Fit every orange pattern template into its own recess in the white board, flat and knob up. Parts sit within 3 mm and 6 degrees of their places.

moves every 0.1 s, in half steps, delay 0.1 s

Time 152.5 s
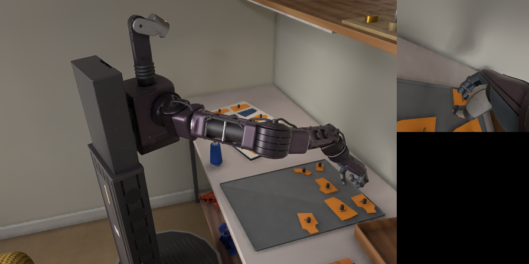C529 R613681469500600500595500468024t513521605i520558606m505558605r492534555l482533550e538614439

R529506451500508500500
R517504471499506498500
R509504488
R502502496
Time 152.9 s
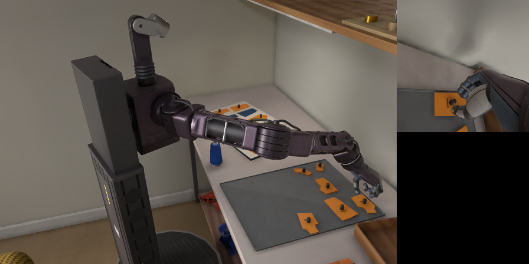C529 R618683460500600500593500463024t513521605i520558606m505558605r492534555l482533550e539615439

hold
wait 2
R498514501
R498528501
R498532501
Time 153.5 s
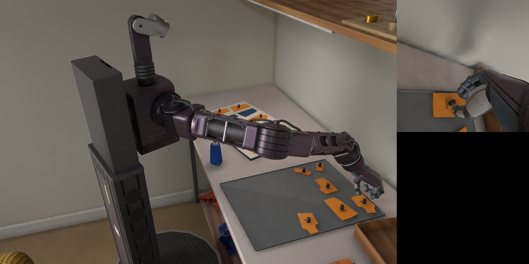C529 R619684460500600500593500463024t513521605i520558606m505558605r492534555l482533550e539616440

R498524501t500506500i500494500m500495500
R498514501
Ri500494500m500495500
R498502501t500505500i500494500m500494500
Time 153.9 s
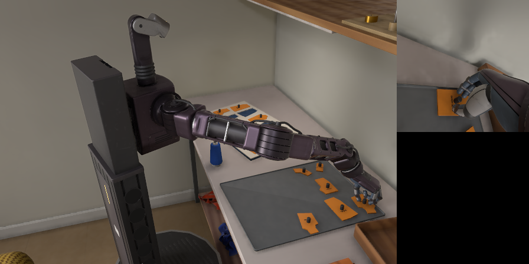C529 R619689460500600500593500463017t513524605i520554606m506554605r492534555l482533550e540618441

Rt500505500i500494500m500495500
Rt500505500i500494500m500494500
Rt500505500i500493500m500494500
Rt500500499i500498499m500494499
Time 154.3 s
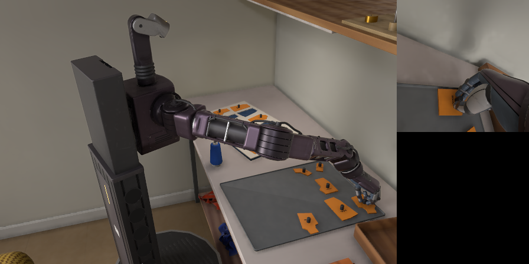C529 R619690460500600500593500463007t513529605i520548606m506548606r492534555l482533550e540618442

Rt500505499i499496499m500498499
Rt501510497i499496498m499498498r500500498l501500499
R497496502t501514496i499495498m499498498l501500498
R497488502t501512496r500500497
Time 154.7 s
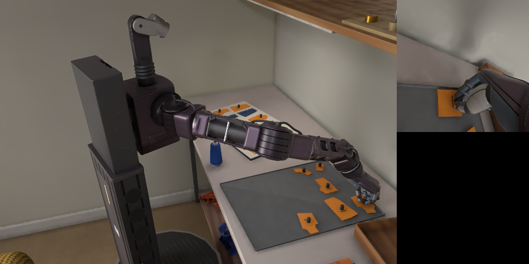C529 R619690460500600500593500463005t512529605i520546606m506546606r492534555l482533550e540618442

R497476502i498493498m500495498l500500498
R497460507500498500500t502510497r500500498l500500498
R493450516500494500500r500500498
R486454535500486500500
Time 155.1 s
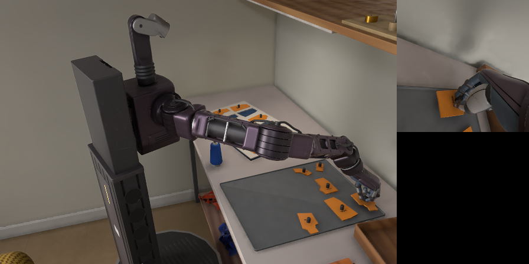C529 R618686460500600500593500463003t512531604i521546606m505547606r492534552l482533547e540617440

R479466553500478500500i498493497r500500498l500501498e497486495
R471482575500470500500e500486500
R466494589500464500500
R462498602500458500500r500501498l500501498
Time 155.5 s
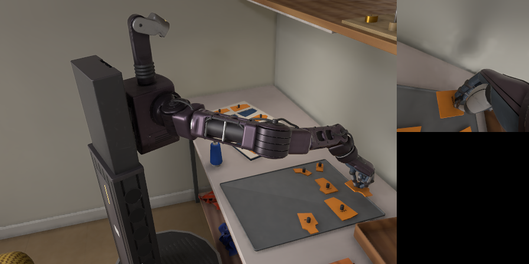C529 R615679470500600500597500476003t512530605i520546606m505546606r492534550l482534545e538614439

R461500604500458500500
R461498607500456500500
R461498604500458500500
R461498604501458502500t503511497r500501499e517490532
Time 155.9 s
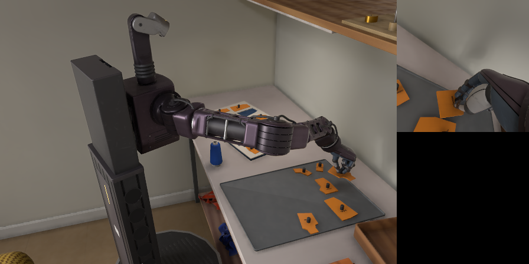C529 R608679490501600499600499504003t512530605i520546606m505546605r492534548l482535543e540613441

R461500604501456502500
R461498604500456500500
R460498605500456500500
R460498605502458499500
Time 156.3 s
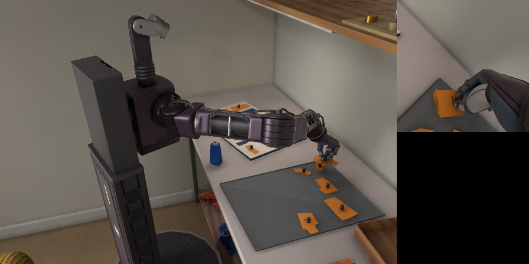C529 R601679510500600499594500533003t512530605i520546606m505546605r492535547l482535543e544612448

R461498604502458499500
R460498603500458500500e522494557
R460498603500458500500e521492564
R461498604500458500500e518490567
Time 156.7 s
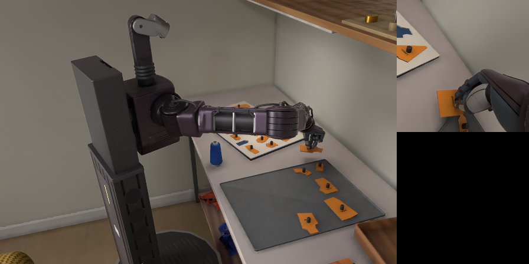C529 R593679531501600500581500559003t512530605i520546606m505546605r492535547l482535543e549612459

R461500604502456499500e516496570
R461498604502456499500e513498574
R461498604500458500500e509500575
R460498603500458500500e505504577
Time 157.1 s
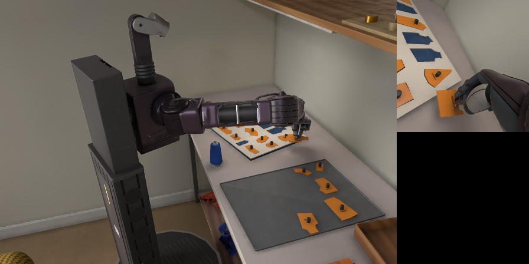C529 R586679551501600500560499580003t513530605i520546606m505546605r492535547l482535543e552610473

R460498603502458499500e503512581
R462502597502460499500e499520578
R466504589500462500500e495528576
R471512575500468500500e493530564
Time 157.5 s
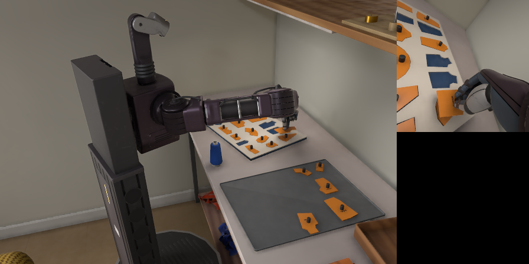C529 R579679571501600500536499593003t513530605i520546606m505546605r492535547l482535543e553612489

R478514559502476499500
R484516538502484499500
R489516524500490500500
hold
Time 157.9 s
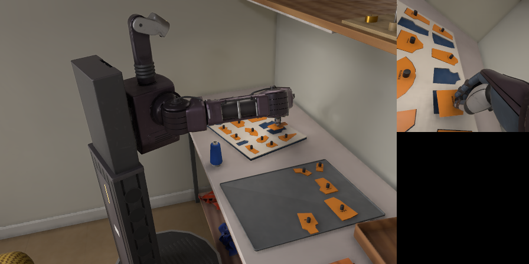C529 R574682584500600501518499598003t513530605i520546606m505546605r492535547l482535543e551618500

hold
R498498501502500499500
hold
hold
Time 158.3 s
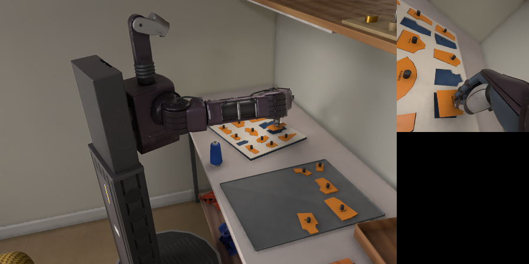C529 R574683585500600501516499599003t513530605i520546606m505546605r492535547l482535543e551619501

R499504498501508502500
R499510498502514503500
R499514498504512502500
R500514500
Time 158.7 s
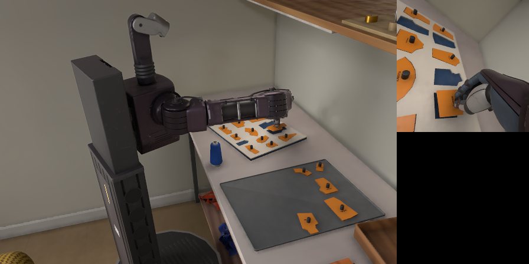C529 R574684585499600502521498598003t513530605i520546606m505546605r492535547l482535543e551620501

R497514499500502500500
R498512501
R498510501
R498506501
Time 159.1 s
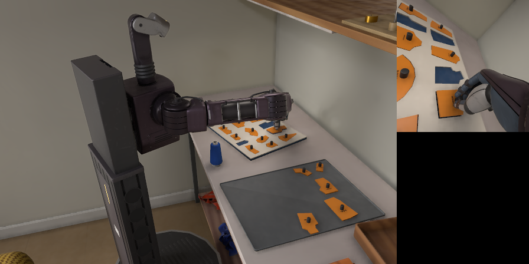C529 R574687585499600503524498597003t513530605i520546606m505546605r492535547l482535543e551622501

hold
R497500499
hold
hold
hold
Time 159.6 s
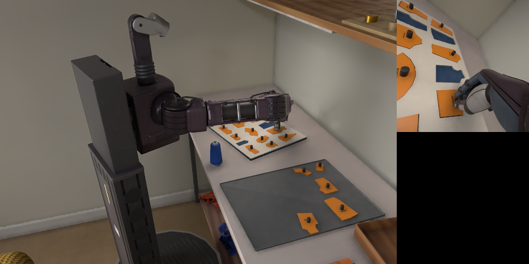C529 R574688585499600503523498597003t513530605i520546606m505546605r492535547l482535543e551622501

Rt501506498i499496499m500498499
Rt500501500i500499500m500499500
Rt500498500i500502500m500502500
Rt500496500i500504500m500504500
Rt500490499i500512499m500511499r500500501l500500501
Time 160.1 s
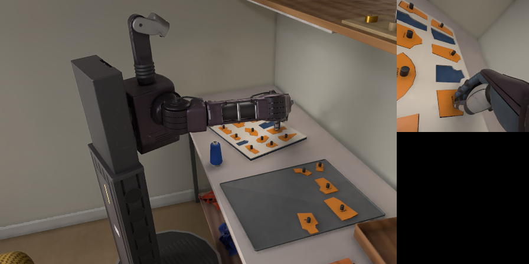C529 R574688585499600503523498597005t512529605i521547606m505547606r492535547l482535543e551622501

Ri501514499m500513499r500500503l500500503
Rt500494500i499508499m500508500r500499503l500499503
Rt500499500i499502500m500502500r500499506l501498505
Rr500499504l501498503
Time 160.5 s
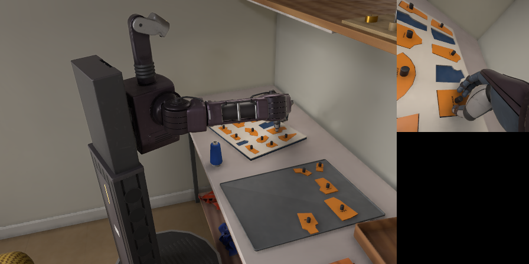C529 R574688585499600503523498597026t512520604i521559605m505559605r492535550l482535545e551622501

Rr500499504
Ri500499500l500500501
Rl500500502
hold
R498498501
R498494501
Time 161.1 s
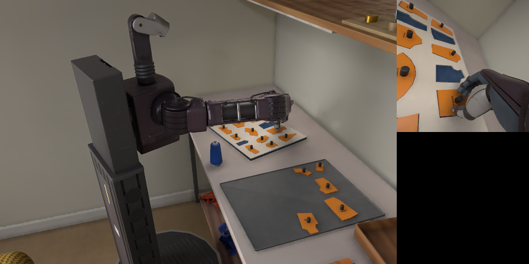C529 R574688585499600503523498597024t512521605i520558606m505558605r492533555l482533550e551622501

R497488502
R498476497
R501462490500502500500
R507462474500506500500
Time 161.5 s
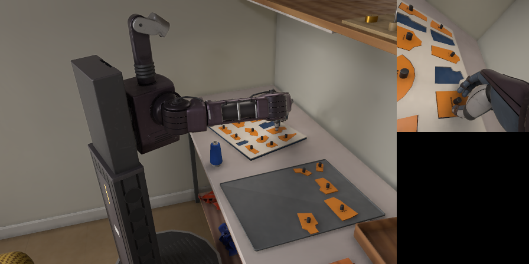C529 R574686585499600503523498597024t512521605i520558606m505558605r492533555l482533550e551621501

R514476454499510498500e509470457
R524490429497514499500e507476436
R532496407498518501500e507480425
R537500392498520501500e503484411
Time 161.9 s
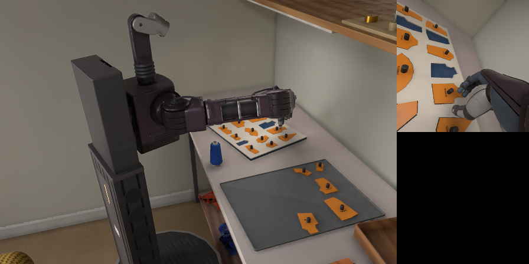C529 R577681576500600502529498596024t512521605i520558606m505558605r492533555l482533550e552615493

R538498387499522498500e499488408
R539498384497524499500e493492405
R539498384498524501500e488494409
R540500383498524501500e483498412
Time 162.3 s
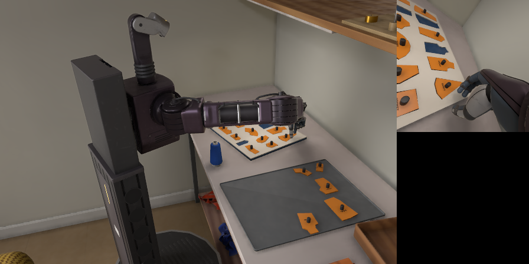C529 R585681554500600502543498590024t512521605i520558606m505558605r492533555l482533550e552613475

R541500385497522499500e480500418
R539500389497522499500e477502425
R536498395497522499500e476496435
R530502408498518501500
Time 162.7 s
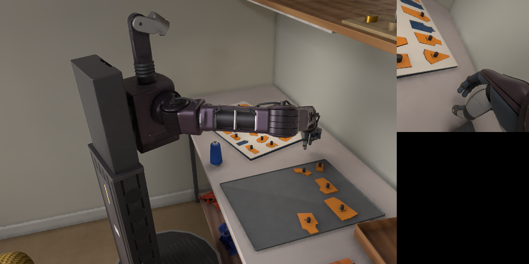C529 R593681531500600501557499582024t512521605i520558606m505558605r492533555l482533550e549612458

R526504428499514498500
R518506446499510498500
R510508468499508498500
R506506482
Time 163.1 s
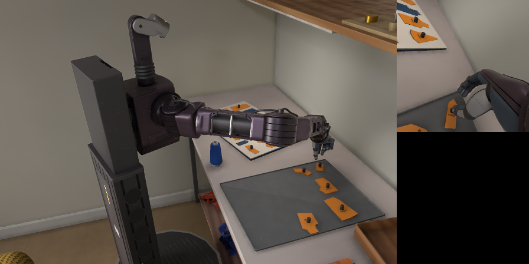C529 R599682516500600500565499576024t512521605i520558606m505558605r492533555l482533550e545613450

R501502494498502501500
hold
hold
hold
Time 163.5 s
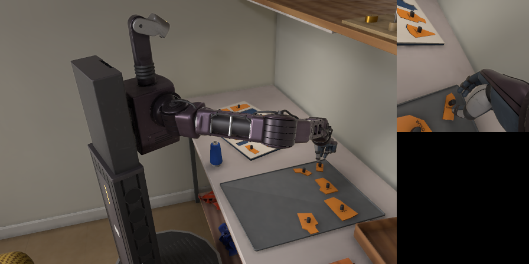C529 R600683513500600500567500574024t512521605i520558606m505558605r492533555l482533550e545614449

R498514501
R498530501
R498532501
R497524502t500505500i500494500m500495500
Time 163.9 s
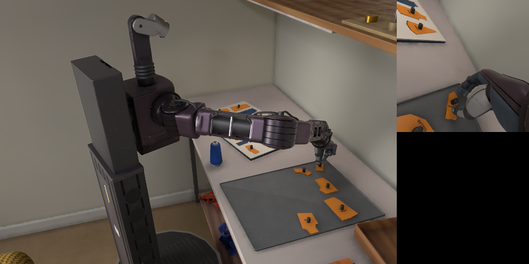C529 R600687513500600499567501574024t512521605i520558606m505558605r492533555l482533550e545615450

R497514502
R498508501t500505500i500494500
R498502501t500505500i500494500m500495500
R498500501t500505500i500494500m500495500
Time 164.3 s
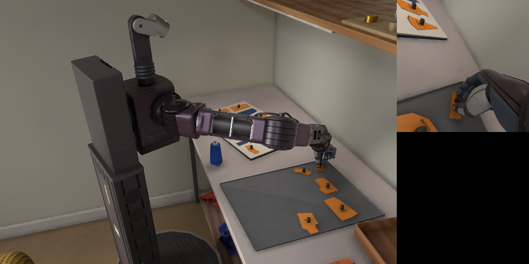C529 R600689513500600499567500574014t512526605i520552606m505553605r492533555l482533550e545616451

Rt500505500i500494500m500495500
Rt500505500i500493500m500495500
Rt500501500i500498499m500495500
Rt500504498i499497498m500499499
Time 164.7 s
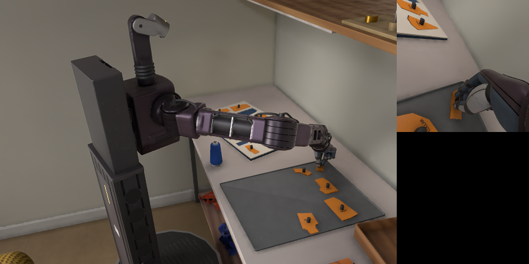C529 R600690513500600500567500574005t512529605i521546606m505548606r492533555l482533550e545617451

Rt501509497i499496498m500498498r499501499l500500498
R497496499t502512496m499498498r500500497
R497488499t501509498
R497476502r500500498l501500498
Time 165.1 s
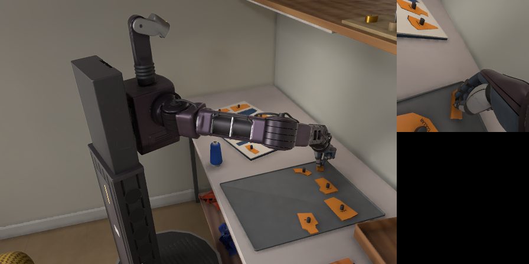C529 R600689513500600499567500574004t512531604i521546606m505548605r492534553l482533549e545617451

R495462503i498495498m500496498r500500498
R490452506500502500500t501508497r500500498l501500498e493474488
R481454514502506499500e493472488
R470466523500510500500i499495498r500500498l500500498e496482493
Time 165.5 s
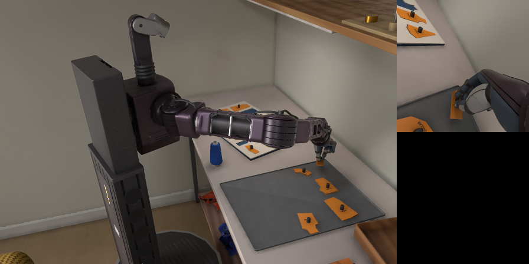C529 R599682514500600500568500574003t512531605i520546606m505548605r492533551l483533547e545614449

R453482534500514500500r500500498l500500498e499492498
R442492543498518501500t502509497
R430498553500522500500r499501498l500501498
R422498560500526500500
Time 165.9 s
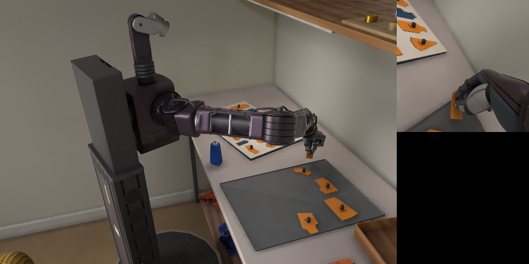C529 R588679522500600499576500565003t512531604i520546605m505548605r492533549l482533544e545611449

R415500565502528499500
R412498567502528499500
R410500568500528500500e525502567
R409498569500530500500e527500585
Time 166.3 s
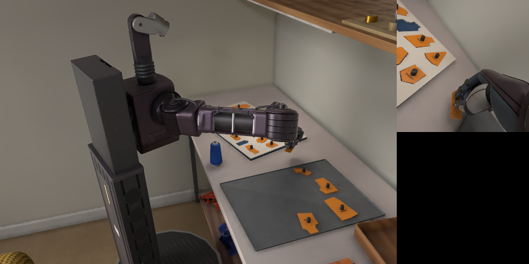C529 R574679533501600500586499552003t512531604i520546605m505548605r491534548l482534543e547613455

R409500569500530500500e525494600
R409500569501530502500e519476620
R410500568500530500500e508456641
R412498567500528500500e493444651
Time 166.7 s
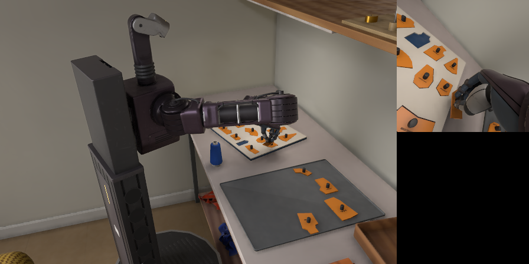C529 R556679547500600500594500533003t512531604i520546605m505548605r491534548l482534543e552611475

R416502562500528500500e477442649
R423504558500526500500e463444641
R435512547500522500500e457464621
R448516537500516500500e461482593
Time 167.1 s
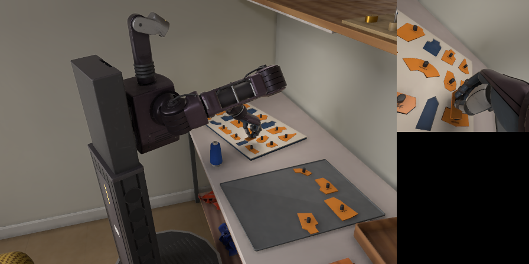C529 R540680558501600500599499516003t512531604i520546605m505548605r491534548l482534543e549600504

R464518525500512500500e474498561
R476514515e484506536
R488510507e491506520
Re497502507
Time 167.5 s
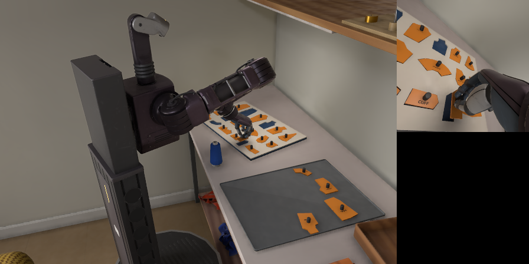C529 R534683563501600500600499509003t512531604i520546605m505548605r491534548l482534543e543598518

hold
hold
R498498501500502500500
hold
hold
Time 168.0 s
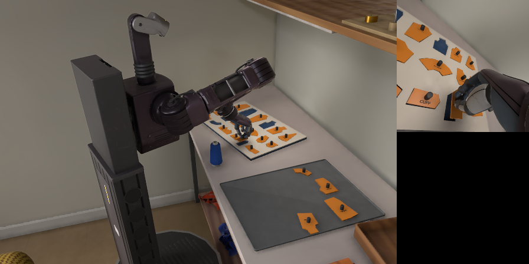C529 R534683563501600500600499508003t512531604i520546605m505548605r491534548l482534543e542599519

R497510499500504500500
R497520499499508503500e494506513
R498522501e490504518
R498516501e491496515
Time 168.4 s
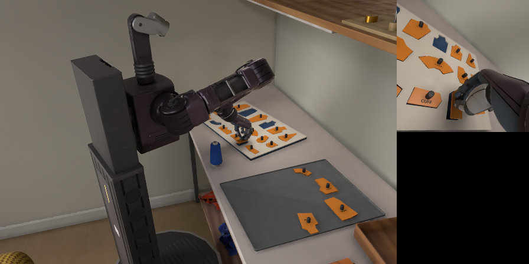C529 R534686563500600500600500505003t512531604i520546605m505548605r491534548l482534543e542600520

R498512501
R498510501
hold
hold
